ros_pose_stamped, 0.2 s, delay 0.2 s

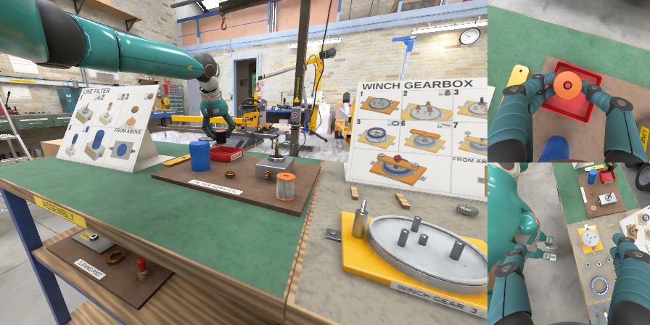R 366 -109 467, -10 62 -78, 99 17 1, 126, tips 0 -75 146, 12 74 147, -12 74 147. L 590 615 98, 44 29 -85, 55 -83 0, 31, tips 0 24 145, 12 -24 146, -12 -24 147. Base. Head 46 17. Camera 173 67 205, 66 69 -30, 72 -70 0
right_pose: {position: {x: 0.3664, y: -0.1088, z: 0.4668}, orientation: {x: -0.609, y: -0.721, z: -0.216, w: 0.251}}
right_gripper: {position: 0.1261}
right_thumb: {thumb_x: 0.0000, thumb_y: -0.0749, thumb_z: 0.1456}
right_index: {index_x: 0.0115, index_y: 0.0736, index_z: 0.1467}
right_middle: {middle_x: -0.0115, middle_y: 0.0736, middle_z: 0.1467}
left_pose: {position: {x: 0.5896, y: 0.6154, z: 0.0984}, orientation: {x: -0.920, y: -0.279, z: -0.264, w: 0.079}}
left_gripper: {position: 0.0312}
left_thumb: {thumb_x: 0.0000, thumb_y: 0.0238, thumb_z: 0.1452}
left_index: {index_x: 0.0115, index_y: -0.0245, index_z: 0.1463}
left_middle: {middle_x: -0.0115, middle_y: -0.0244, middle_z: 0.1469}
base: {forward: 0.0000, left: 0.0000, turn_left: 0.000}
head: {pan: 0.801, tilt: 0.304}

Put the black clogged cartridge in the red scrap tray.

right_pose: {position: {x: 0.3663, y: -0.1088, z: 0.4668}, orientation: {x: -0.609, y: -0.721, z: -0.216, w: 0.251}}
left_pose: {position: {x: 0.5892, y: 0.6129, z: 0.0972}, orientation: {x: -0.920, y: -0.279, z: -0.264, w: 0.079}}
left_gripper: {position: 0.0164}
left_thumb: {thumb_x: 0.0000, thumb_y: 0.0162, thumb_z: 0.1428}
left_index: {index_x: 0.0115, index_y: -0.0194, index_z: 0.1454}
left_middle: {middle_x: -0.0115, middle_y: -0.0182, middle_z: 0.1446}
base: {forward: -0.0001, left: -0.0002, turn_left: 0.000}
head: {pan: 0.799, tilt: 0.303}
